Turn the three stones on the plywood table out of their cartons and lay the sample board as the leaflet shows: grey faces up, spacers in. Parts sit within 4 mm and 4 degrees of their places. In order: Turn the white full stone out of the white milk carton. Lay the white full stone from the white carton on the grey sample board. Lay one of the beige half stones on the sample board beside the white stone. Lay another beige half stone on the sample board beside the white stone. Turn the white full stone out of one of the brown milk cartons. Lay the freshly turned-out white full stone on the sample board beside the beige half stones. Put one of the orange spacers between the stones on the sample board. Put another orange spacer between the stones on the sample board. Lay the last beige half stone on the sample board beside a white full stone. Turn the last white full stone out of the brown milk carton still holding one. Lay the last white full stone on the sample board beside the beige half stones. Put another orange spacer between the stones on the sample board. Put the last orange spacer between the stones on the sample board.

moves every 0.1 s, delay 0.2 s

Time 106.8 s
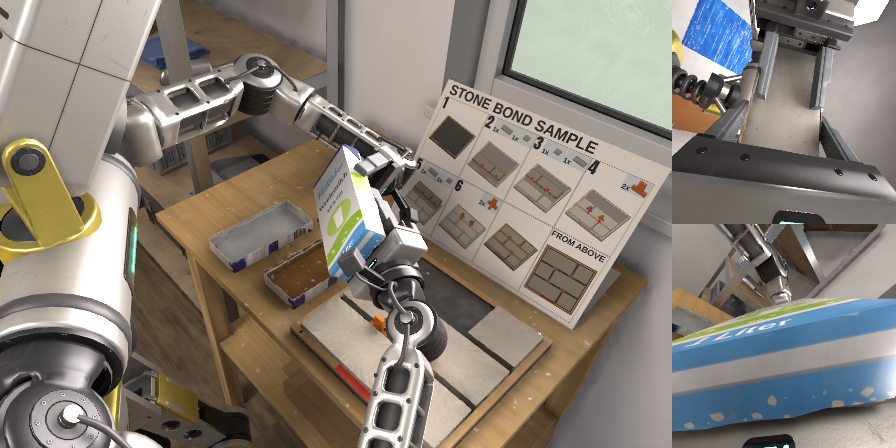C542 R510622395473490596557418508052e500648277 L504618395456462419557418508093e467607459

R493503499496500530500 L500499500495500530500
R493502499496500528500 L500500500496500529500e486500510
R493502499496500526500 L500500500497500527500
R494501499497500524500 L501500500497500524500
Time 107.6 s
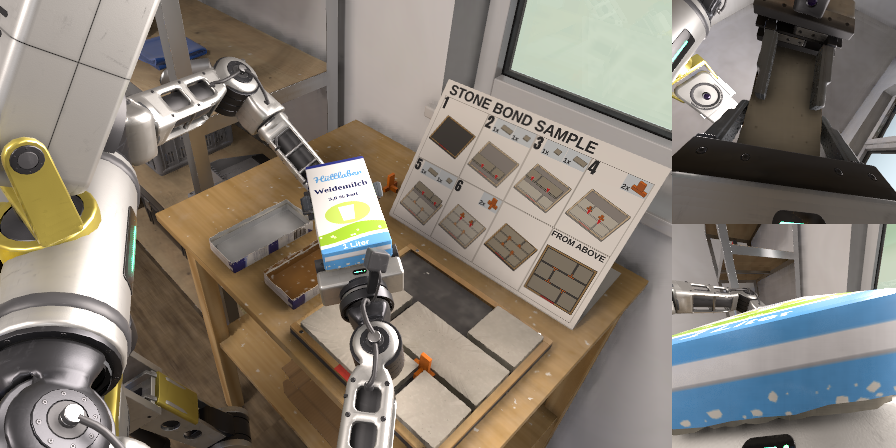C542 R505625394484484597599491514052e498647271 L505617394505433426598490515093e454612468

R500503500 L500494500
R500504500 L499492501
R500504500 L499492506
R500503500 L498494513
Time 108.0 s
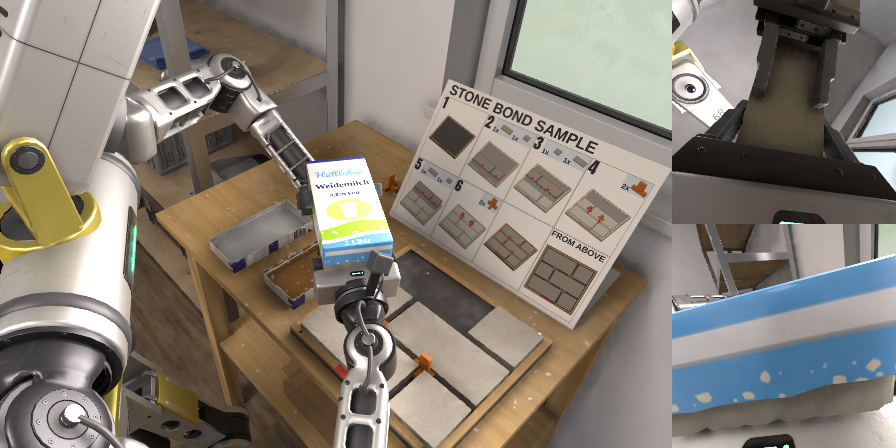C542 R505626394486484598599500514052e497647270 L505616394511433427599500515093e451611470

R500503500 L496495523
R500503500 L495494533
R499503500 L494492542
R499502500 L494492544
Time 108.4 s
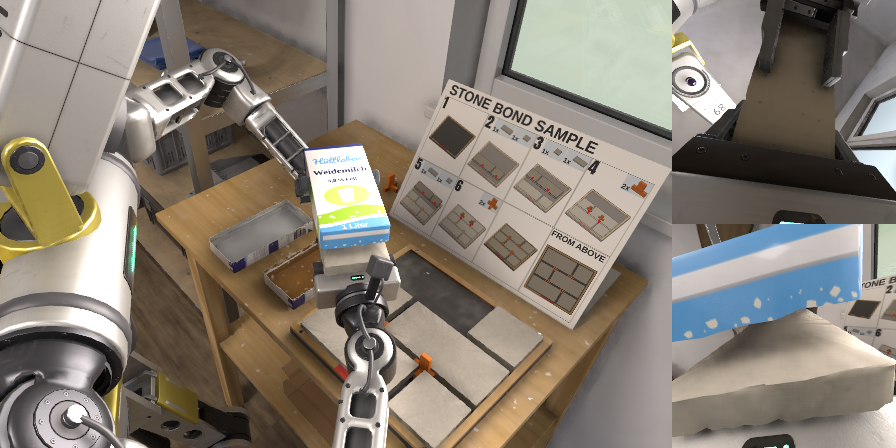C542 R505628394486483598599500514052e496648271 L504613400511433426599500515093e447609472

R500501500 L496495528
L498498509
L500499500
hold
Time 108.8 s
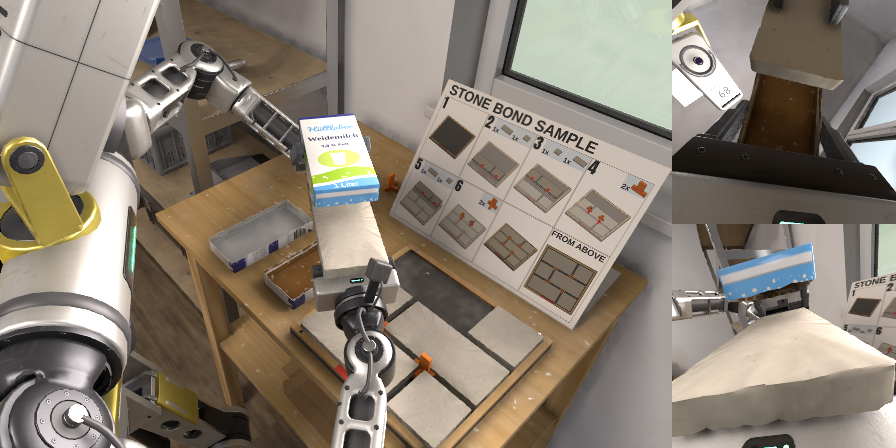C542 R505630394486484598599500514052e496649271 L501610417511433426599500515093e438607475

L500499501
L498491510
L495482518500500497500
L486480512501497483500
